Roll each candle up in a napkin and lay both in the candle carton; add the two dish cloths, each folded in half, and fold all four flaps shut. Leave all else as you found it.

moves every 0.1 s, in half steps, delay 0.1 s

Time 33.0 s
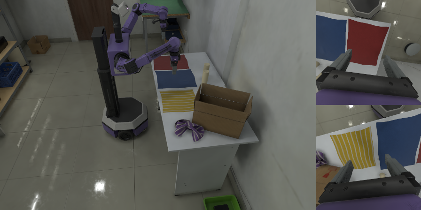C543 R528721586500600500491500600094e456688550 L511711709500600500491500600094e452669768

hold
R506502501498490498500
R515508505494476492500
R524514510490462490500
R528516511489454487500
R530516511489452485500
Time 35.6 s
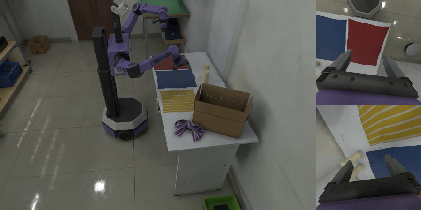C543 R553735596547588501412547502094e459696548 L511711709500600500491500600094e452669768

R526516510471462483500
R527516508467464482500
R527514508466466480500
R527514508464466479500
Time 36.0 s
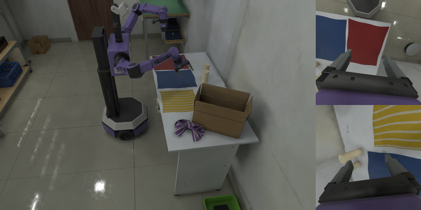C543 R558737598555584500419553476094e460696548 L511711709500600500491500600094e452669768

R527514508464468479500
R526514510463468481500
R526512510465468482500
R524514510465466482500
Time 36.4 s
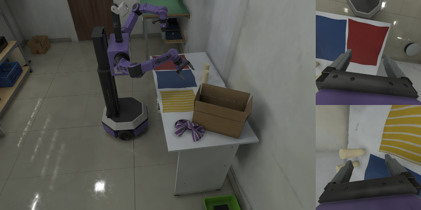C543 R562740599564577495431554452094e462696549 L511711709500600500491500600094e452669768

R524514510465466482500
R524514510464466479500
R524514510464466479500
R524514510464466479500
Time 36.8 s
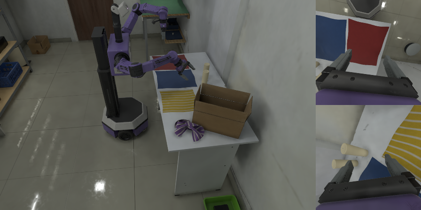C543 R566742601572569493447549430094e463696550 L511711709500600500491500600094e452669768

R524512510463466481500
R524514510465466482500
R524512512465466482500
R524514512465466482500
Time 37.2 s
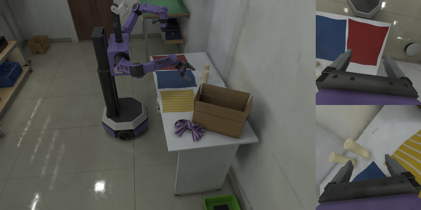C543 R570744602580560495466538414094e464697550 L511711709500600500491500600094e452669768

R522512511463466481500
R522514511464468479500
R522514511464468479500
R522514511466466480500
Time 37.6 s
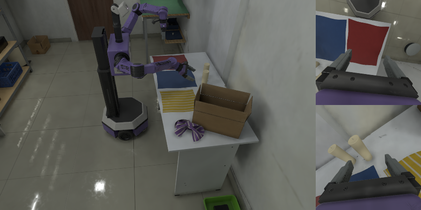C543 R574746604586551499486522403094e465698551 L511711709500600500491500600094e452669768

R522514511465466482500
R516512510471472485500
hold
hold
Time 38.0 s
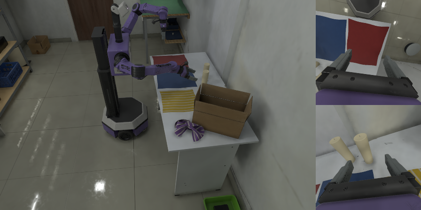C543 R577748606590542506505504400094e466700551 L511711709500600500491500600094e452669768

hold
R500500500
hold
R506502501500500500486
R531514507
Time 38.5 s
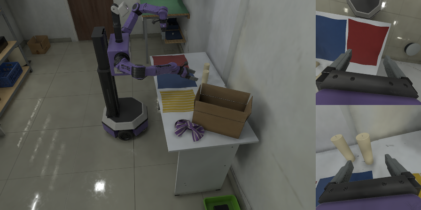C543 R577749606591541508508500400094e466700551 L511711709500600500491500600094e452669768

R558526515
R578534518
R582538519
R577534513
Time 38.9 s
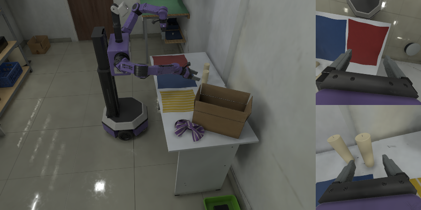C543 R584752608591541508508500400080e472700555 L511710709500600500491500600094e452669768

R570532510
R564528506
R556526505
R540518503
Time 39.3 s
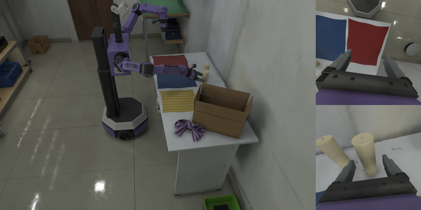C543 R596757610591541508509500400080e481703563 L511711709500600500491500600094e452669768

hold
hold
hold
hold
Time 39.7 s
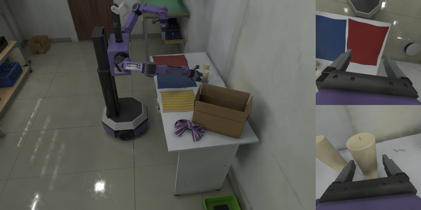C543 R601759610591541508508500400080e484704566 L511711709500600500491500600094e452669768

R500500500500500500460
R500500500500500500460
R500500500500500500460
R500500500500500500460
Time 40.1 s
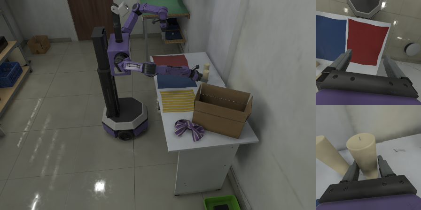C543 R601759610591541508509500400048e484704566 L511711709500600500491500600094e452669768

R500500500500500500490
R500500500500500500490
R500500500500500500490
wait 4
R484472498
R466448496502500500500
R452438495505504503500
R446452496508510510500
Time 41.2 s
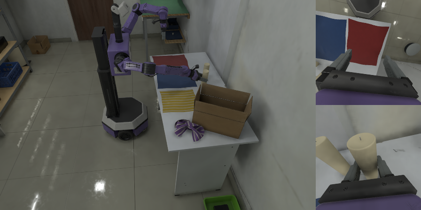C543 R600757610591541508509500400048e483703565 L511711709500600500491500600094e452669768

R447474498514516518500
R449492499519522525500
R448502503524526528500
R445504506526528530500
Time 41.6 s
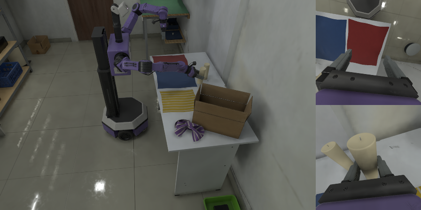C543 R591751609588547505502507400048e478697562 L511711709500600500491500600094e452669768

R444504510526528530500
R444504514525528532500
R443506516525528532500
R442506520525528532500
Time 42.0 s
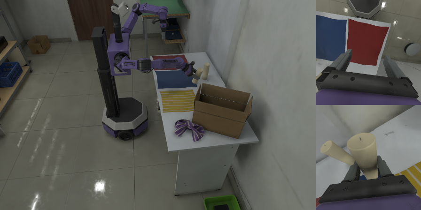C543 R583752610580560499485519403048e476693562 L511711709500600500491500600094e452669768

R442506522526530530500
R443504524526530530500
R443504526526530530500
R444504528527528533500
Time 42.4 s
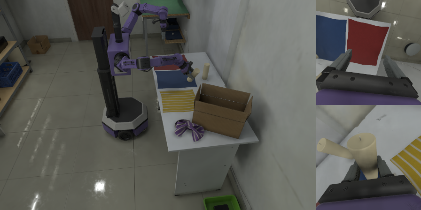C543 R574754613568573497466528410048e475691562 L511711709500600500491500600094e452669768

R444506528527528533500
R444506530527528533500
R443504532526528530500
R445504533526528530500
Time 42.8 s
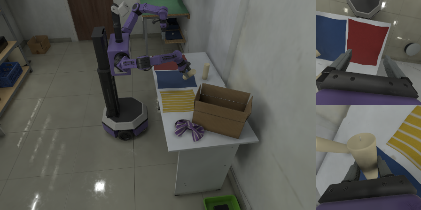C543 R566755617554584499448533421048e475690563 L511711709500600500491500600094e452669768

R445504535526528530500
R447506533525530532500
R447506535525530532500
R447506533525530532500
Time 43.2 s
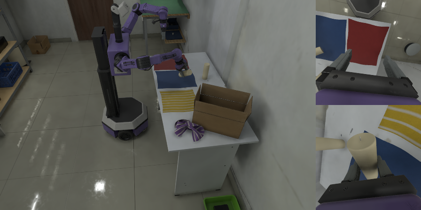C543 R557756622540592504431533435048e475690563 L511711709500600500491500600094e452669768

R449504534526528530500
R450504532528528531500
R452504532528528531500
R452504530528528531500
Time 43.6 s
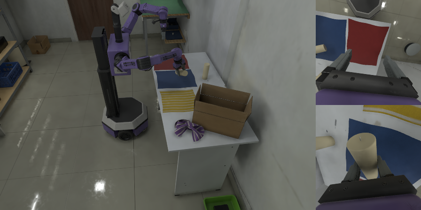C543 R549757627525596512417528452048e476691563 L511711709500600500491500600094e452669768

R454506531526528530500
R455504529526528530500
R457506527526528530500
R457506525526528530500
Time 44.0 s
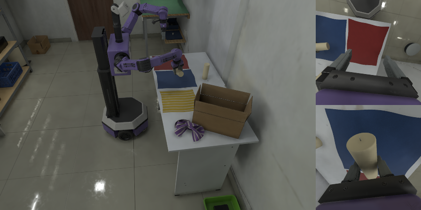C543 R542758632512597523407519469048e476694561 L511711709500600500491500600094e452669768

R460506522526528530500
R461508520526526530500
R466518515519520523500
R468532513513512515500
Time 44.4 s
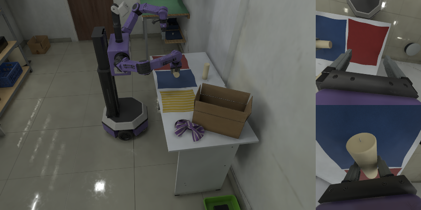C543 R535759636501594535401506486048e475697559 L511711709500600500491500600094e452669768

R472554508
R474566506
R481554504
hold
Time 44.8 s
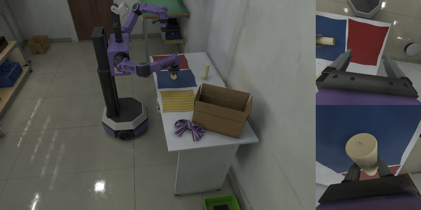C543 R531766638496591540400500491048e474701557 L511711709500600500491500600094e452669768

hold
R498502500
hold
hold
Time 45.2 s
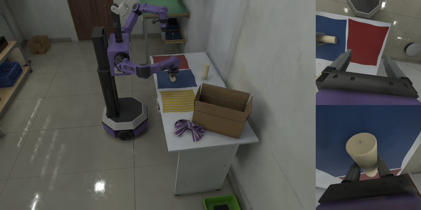C543 R529770638496591541400500491047e474703556 L511711709500600500491500600094e452669768

hold
R500504500
R500510500
R500516500
R500518500
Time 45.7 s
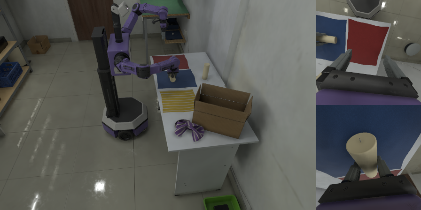C543 R529771638496591541400500491047e475703556 L511711709500600500491500600094e452669768

R500514500
hold
hold
hold
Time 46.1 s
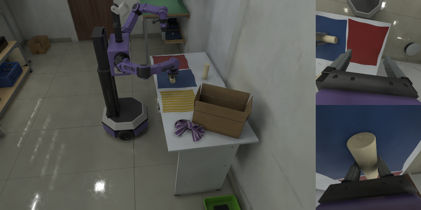C543 R530773638496591541400500491047e475704556 L511711709500600500491500600094e452669768

R500500500500500500518
hold
hold
hold
hold
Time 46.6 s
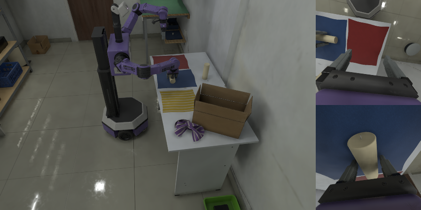C543 R530773638496591541400500491065e475704556 L511711709500600500491500600094e452669768

hold
R499476496 L496514489500486500460
R500452490 L495530478500470500460
R501430486 L491546467500458500460
R500428482 L490550461500454500465
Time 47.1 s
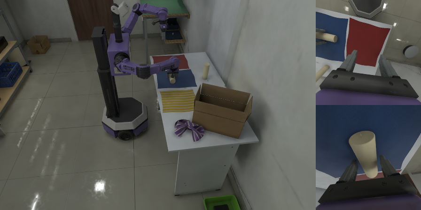C543 R530770637496591541400500491065e474703556 L510713708500600500483500598054e452669768

R502436482 L489552459500452500500
R501450480498500500500 L489554457500452500500
R501468478494500499500 L489554457500452500500
R499482475490500500500 L490554455500452500500
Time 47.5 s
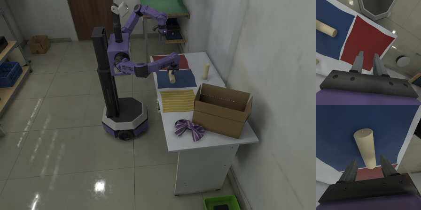C543 R530760634497591541400500491065e471700554 L509721701500600500458499591030e456670766

R495494470484500498500 L488552452498452500500
R491498467480500499500 L489552450498450500500
R484502463478500499500 L487552448498450500500
R480500463476500499500 L487552448500452500500
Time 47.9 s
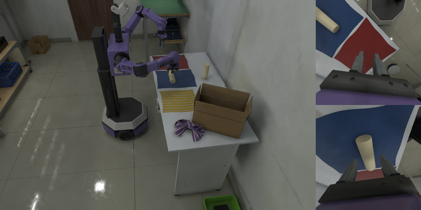C543 R529758629497594533400500491065e470698554 L507730694500600500436500577030e460672763

R474502461476500499500 L486552445500452500500
R470502460476500499500 L486552444500452500500
R466502459476500499500 L486556444498452500500
R462502461476500499500 L487556442498452498500
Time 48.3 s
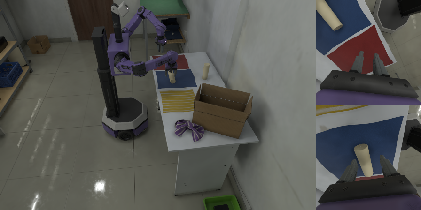C543 R525759623498598521400500491065e467696553 L505738685499600501418499557030e464673758

R459502462476500499500 L487560442498452498500
R457500464476500499500 L487562440500452498500
R457500466478500499500 L487566438500452500500e531514445
R456502469480500498500 L488568436498452500500e532516442
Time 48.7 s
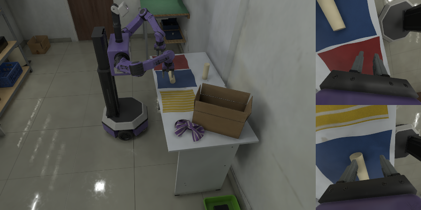C543 R519759617500600508400500491065e464695551 L503747676500600501406500534030e469675752

R451516472484500498500 L488574434498452500500
R446532477 L489582430498452500500
R439554480496500501500 L490590428498454500500
R438564484 L490592428498456500500
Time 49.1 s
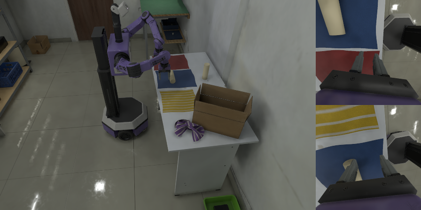C543 R511762613501600500400501491065e459695548 L501759665500600500400500509030e474678742

R451552489 L494568445498468500500
L497540469
hold
R498502502
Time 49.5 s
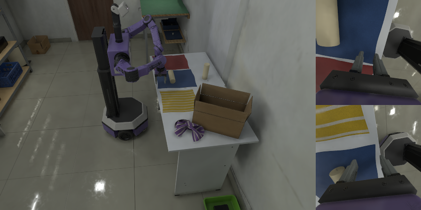C543 R504769611500600500400500491065e455701544 L500769657500600500400500492030e479684733

hold
hold
hold
R500510500500500500464 L500510500
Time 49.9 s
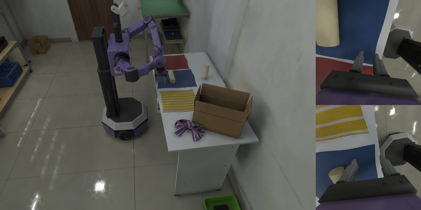C543 R504770611500600500400500491065e455701544 L500770657500600500400500491030e479684732

R500520500 L502520500
R502528500 L504528501
R502528500 L504526501
R502524500 L502522500
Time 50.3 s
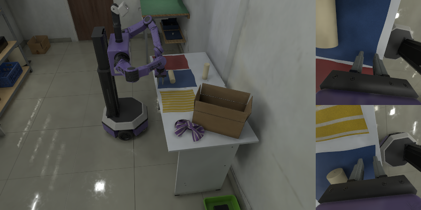C543 R504772611500600500400500491029e456702544 L501773657500600500400500491030e480685732

R500520500 L500518500
R500514500 L500516502
R500512500 L500512500
hold
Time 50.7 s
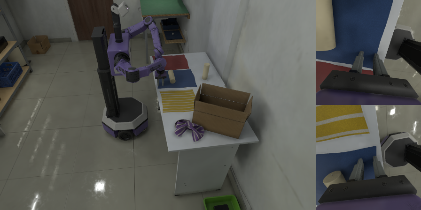C543 R504776611500600500400500491029e457703544 L501776657500600500400500491030e481687732

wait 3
R500502500 L500502500
R500504500 L500504500
hold
hold
R500504500
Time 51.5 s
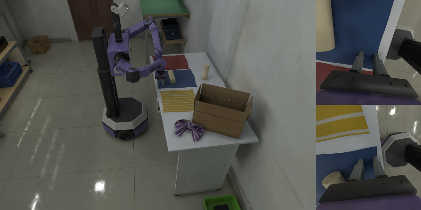C543 R504776611500600500400500491029e457703544 L501776657500600500400500491030e481687731

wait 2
R504504501500500500497 L506504501500500500497
R508504502 L510504502
R514504501500500500497 L514504501500500500497
R514504501 L516504502
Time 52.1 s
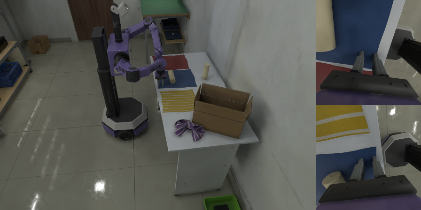C543 R505776611500600500400500491024e457702545 L502776657500600500400500492024e481687731

R514504501500500500497 L514504501500500500497
R512504501 L512504501
R510504500500500500497 L508504502502500500497
L506504501
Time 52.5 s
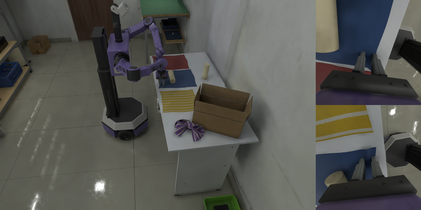C543 R507776611500600500400500491018e459702546 L503776657500600499400500492019e481688731

R502504500500500500497 L504504501500500500497
hold
R500504500500500500497 L502504500500500498497
hold
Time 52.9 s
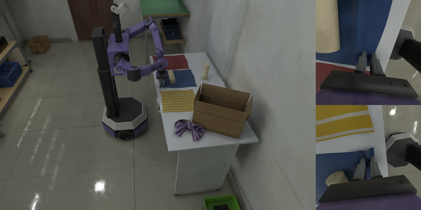C543 R507776611500600500400500491013e459701546 L504776657500600500400500492014e482688731

R500504498500500500497 L502504500500498500497
L502504500500498500500
R500504500500500500497 L502504500500500500497
hold
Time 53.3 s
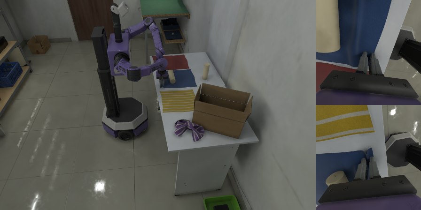C543 R507776611500600500400500491008e459701546 L504776657500600500400500491007e481688731

R500504500502500500497 L500504500500500500497
L500498502
L500488502
L500480502
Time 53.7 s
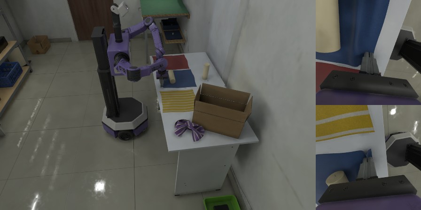C543 R507776611500600500400500491002e459702546 L504776657500600500400500491002e481688731

L500478500
L500482500
hold
hold
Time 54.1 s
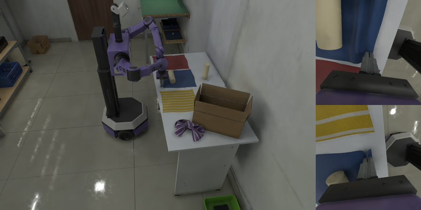C543 R507776611500600500400500491002e459702546 L504773657500600499400500491002e481687732

hold
hold
L508500500502500500540
L516500502502500500540
L516502502502500500540
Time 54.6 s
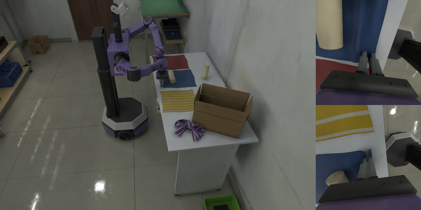C543 R507776611500600500400500491002e459702546 L504773658500600500400500491028e481686732

L510502502500500500500
L504502501
hold
hold
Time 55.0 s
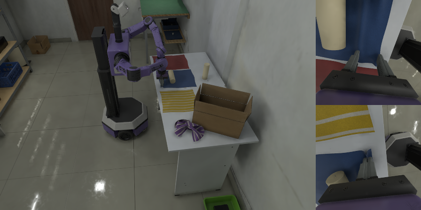C543 R507776611500600500400500491002e459702546 L506773658500600500400500491052e481687732

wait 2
L500508500
L498514500
L498520500
L498520500e502504492
L500518500
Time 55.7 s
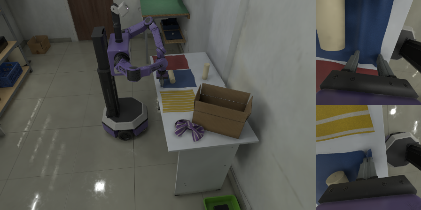C543 R507776611500600500400500491002e459702546 L506774658500600500400500491052e481688731

L500514498
hold
hold
L500506500
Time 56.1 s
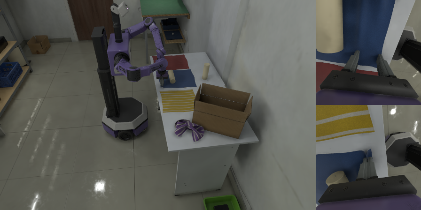C543 R507776611500600500400500491002e459702546 L506776658500600500400500491052e481688731

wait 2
L502506500500500500497
L504506501
L506506501500500500497
L508506500
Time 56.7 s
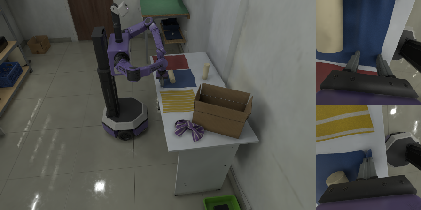C543 R507776611500600500400500491002e459702546 L506776658500600500400500491047e481688731

L508506500500500500497
L508506500
L508506502500500500497
L508506502
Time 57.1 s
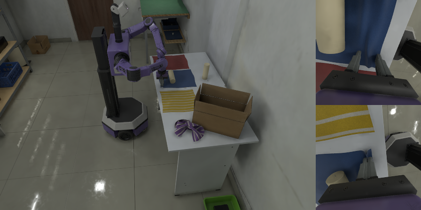C543 R507776611500600500400500491002e459702546 L507776658500600500400500491041e482688731

L506506501500500500497
hold
L502506500500500500497
hold
